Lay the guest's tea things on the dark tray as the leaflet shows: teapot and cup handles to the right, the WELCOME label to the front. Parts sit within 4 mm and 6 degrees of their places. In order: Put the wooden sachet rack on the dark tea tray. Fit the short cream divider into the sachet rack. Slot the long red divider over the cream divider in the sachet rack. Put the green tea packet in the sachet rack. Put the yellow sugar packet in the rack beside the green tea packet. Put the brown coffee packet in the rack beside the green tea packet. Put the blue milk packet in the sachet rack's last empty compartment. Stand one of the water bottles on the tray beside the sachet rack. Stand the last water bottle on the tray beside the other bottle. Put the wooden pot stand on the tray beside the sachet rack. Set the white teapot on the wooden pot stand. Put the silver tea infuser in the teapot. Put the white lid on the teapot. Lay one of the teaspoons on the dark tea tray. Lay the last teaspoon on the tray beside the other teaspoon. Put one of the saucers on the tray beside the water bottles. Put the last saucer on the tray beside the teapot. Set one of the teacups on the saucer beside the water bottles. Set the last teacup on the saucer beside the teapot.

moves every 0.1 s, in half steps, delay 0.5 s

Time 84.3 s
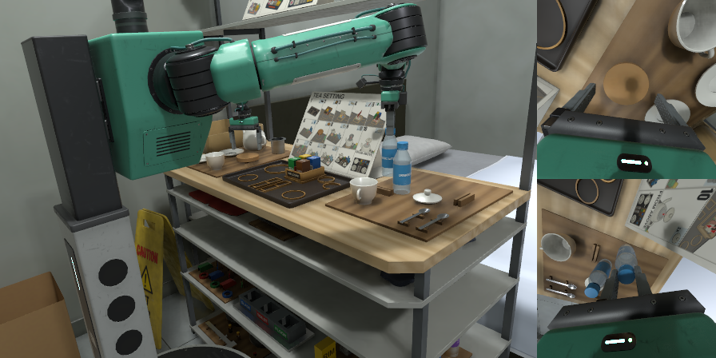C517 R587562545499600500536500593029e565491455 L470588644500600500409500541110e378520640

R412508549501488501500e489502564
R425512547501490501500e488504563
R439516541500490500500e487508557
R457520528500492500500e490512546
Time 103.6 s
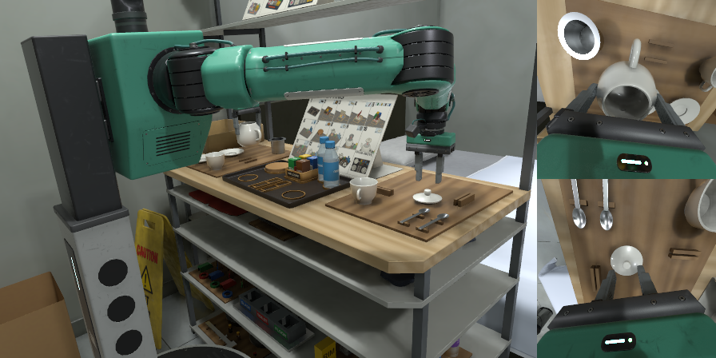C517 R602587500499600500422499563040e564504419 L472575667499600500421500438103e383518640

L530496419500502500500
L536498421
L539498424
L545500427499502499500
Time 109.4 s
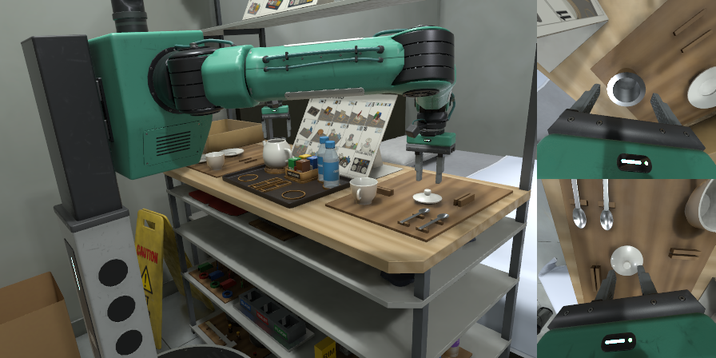C517 R602587500499600500422499563040e564504419 L503584670500600500401500516094e417522636

L499498499500500500460
L499498499500500500460
L497498500500500500490
L497490497500500500490
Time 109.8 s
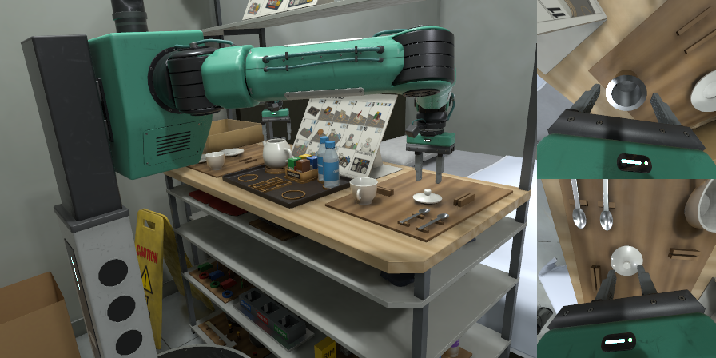C517 R601587500499600500422499563040e564504419 L503587670500600500401500516094e417523635

L497474492500500500490
L497460480
L495450462
L496442444
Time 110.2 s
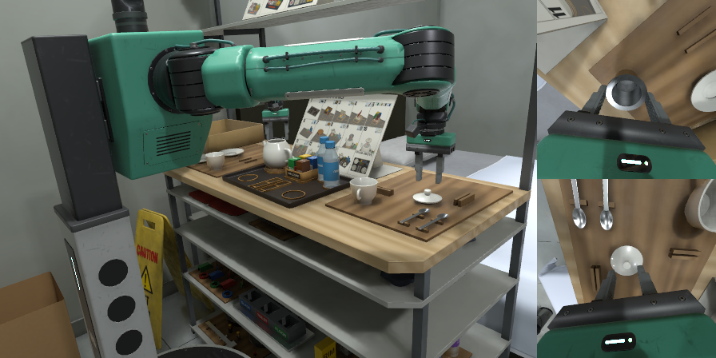C517 R602587500499600500422499563040e564504419 L503587670499600500401499516071e417523635

L497436431
L496436422
L495438415
L495444410
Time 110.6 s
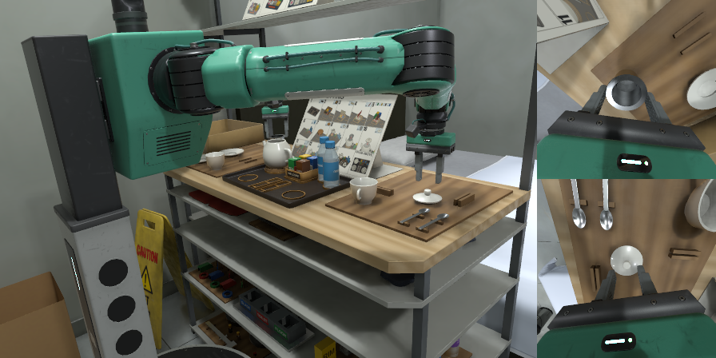C517 R602587500499600500422499563040e564504419 L503582668499600500401499516071e416521636

L496448408e501478501
L496454405
L494462401
L496470400
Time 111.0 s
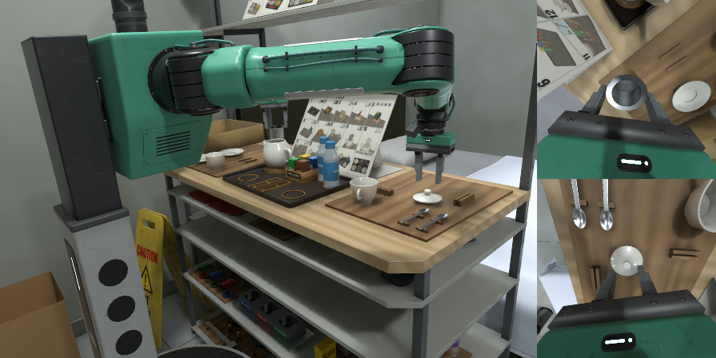C517 R601587500499600500422499563040e564504419 L503569654500600500401500516071e411516638

L496478400
L495490407
L495500421
L497510445
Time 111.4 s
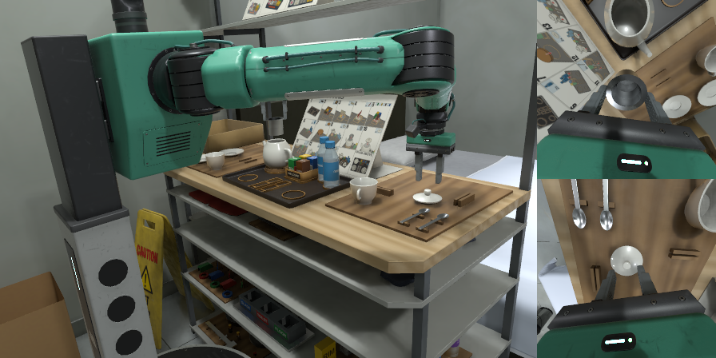C517 R602587500499600500422499563040e564504419 L502558634499600500401499516071e409512639

L499520472
L498520490
L497510497
hold
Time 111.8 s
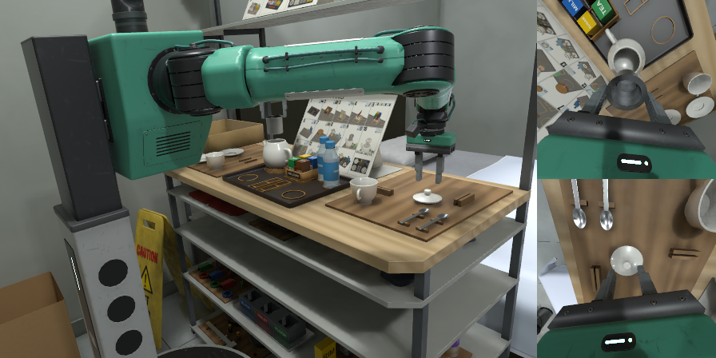C517 R602587500499600500422499563040e564504419 L501554613499600500401499516071e413511638

hold
hold
hold
L496498502
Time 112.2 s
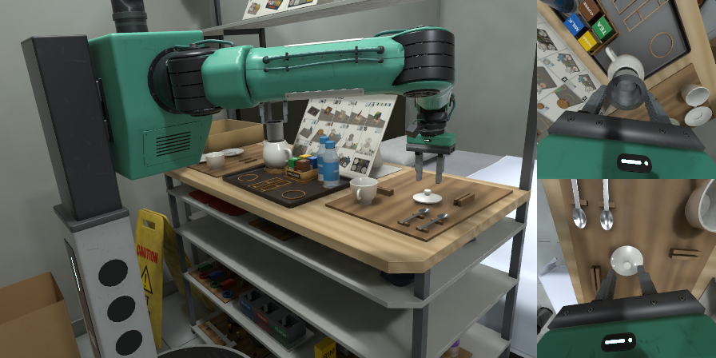C517 R602587500499600500422499563040e564504419 L501557605499600500401499516071e415513637

hold
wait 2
L497504500501502499500
L497510500
L499514501
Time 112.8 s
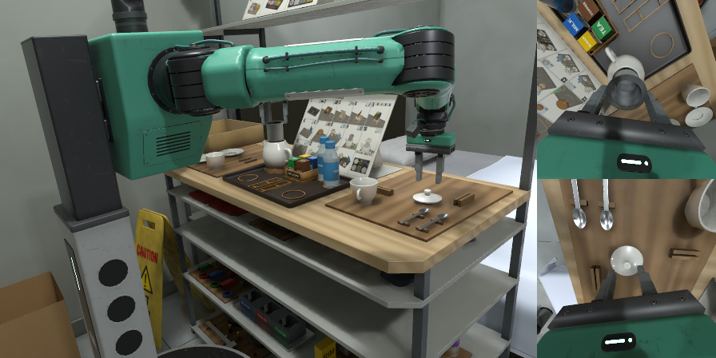C517 R602587500499600500422499563040e564504419 L501558605499600500401499516071e415513637

L499516501501500501500
L499528499
R497502500 L499538499
R497520500499500499500 L497544500
R496538502 L497544500
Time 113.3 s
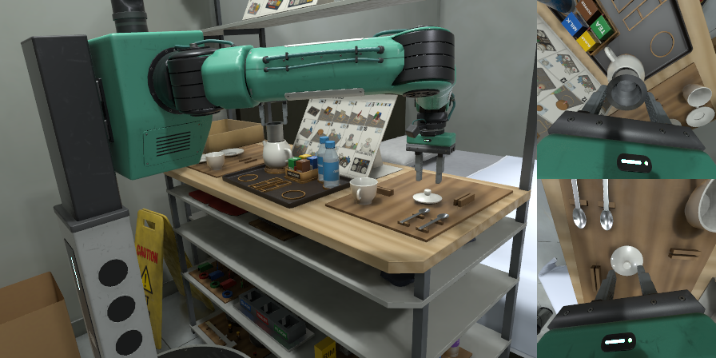C517 R602587500499600500422499563040e564504419 L501559605500600500401500517071e414514637

R496538502e505512518 L497536500
R497528500 L497524500
R497514500 L497512500
hold
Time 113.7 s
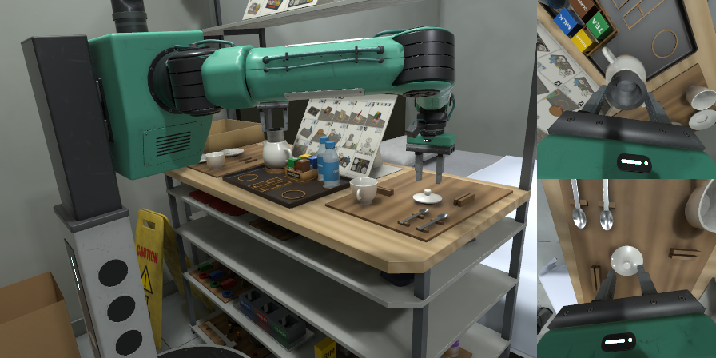C517 R602587500499600500422499563040e564504419 L501565605499600501401499517071e415517637

hold
R499498499500500500460 L497500500500500500517
hold
hold
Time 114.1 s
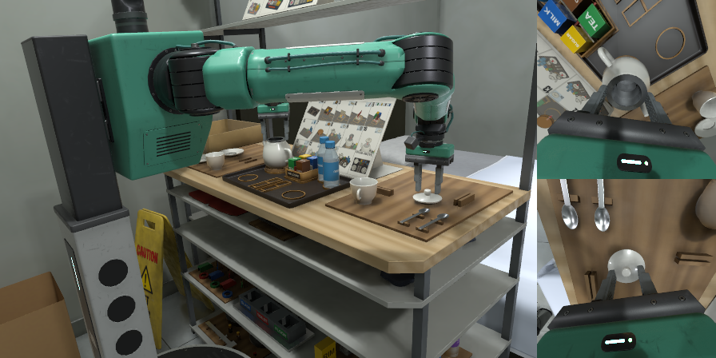C517 R601595501500600500422500563040e564507422 L501573605499600501401499517071e414521637

L499500499
R497494500 L499498499
R494482503 L499488499
R489466509 L494478503
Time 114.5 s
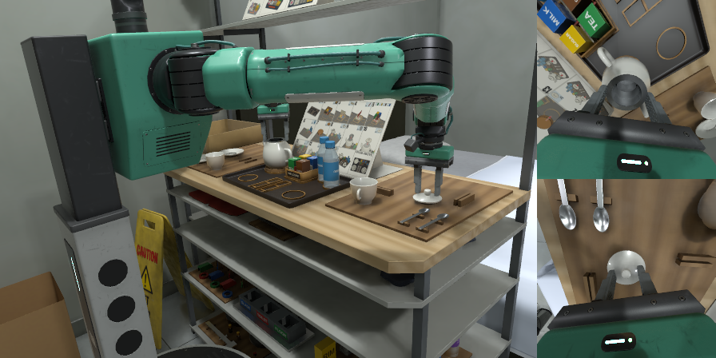C517 R601596500500600500422500563034e564507422 L501574605500600501401499517077e414521637

R477452522 L475472515
R464442535 L451474531
R449436548e505472527 L428484547
R442430558 L414496556500500500464
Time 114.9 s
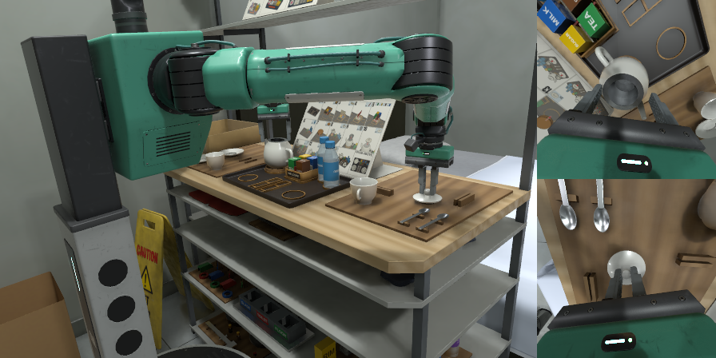C517 R601595501500600500422500563017e564507422 L501574605499600501401499517088e414521637

R438432563 L410502560
R438438563 L411508559
R437442564e506474555 L414512559
R435446565e504474556 L414514559
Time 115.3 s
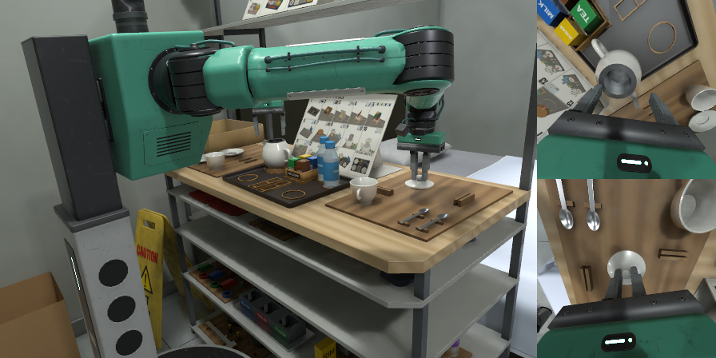C517 R596585506500600500422500563017e564504422 L495568610499600501401499517088e408518638

R434448567e502472559 L412518558
R431452567 L414524556
R430456568 L414528556
R431460570 L415530555
